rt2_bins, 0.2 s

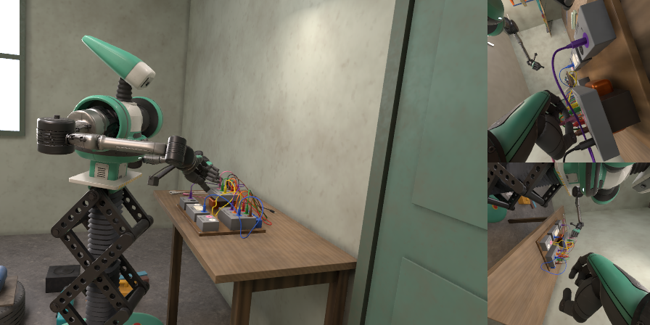R 437 -347 260, 61 40 -68, -46 88 11, 10, tips 17 30 106, 17 65 108, 6 43 74, -10 40 66, -21 39 60. L 402 316 137, 91 -21 -37, 21 98 -4, 0, tips 18 -36 105, 19 -56 107, 7 -45 63, -10 -43 55, -22 -42 51. Base. Camera 629 -1524 545, -7 98 -16, 99 9 9

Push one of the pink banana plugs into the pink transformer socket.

0 128 128 128 128 128 128 228 128 128 128 128 128 128 128 128 128 128 128 128 128 128 128 128 129 125 128 128 128 254 127 134 134 126 123 133 128 127 126 128 127 126 128 128 128 128 128 128
